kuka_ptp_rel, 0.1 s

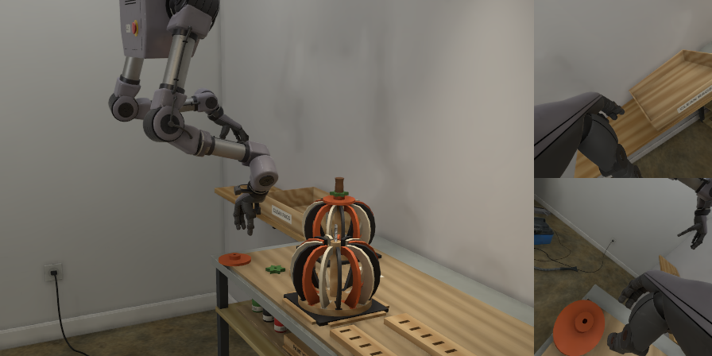R joints -27 9 101 47 -76 -98, 181 -215 109, 0 1 -100, 0 100 1, 50, tips 15 14 124, 23 80 126, 5 80 125, -11 40 66, -27 38 59. L joints -20 14 117 8 -59 7, 372 324 259, 0 0 -100, -100 0 0, 96, tips 15 12 123, 26 -105 124, 5 -106 125, -16 -106 122, -40 -102 103. Torso joints 789. Base. Camera -622 -2017 697, 43 88 -21, 90 -44 0

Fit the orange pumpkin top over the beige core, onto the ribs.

R: PTP_REL {A1 -0.64, A2 0.12, A3 -1.98, A4 0.65, A5 1.82, A6 -1.94}
R: GRIP(50.8)
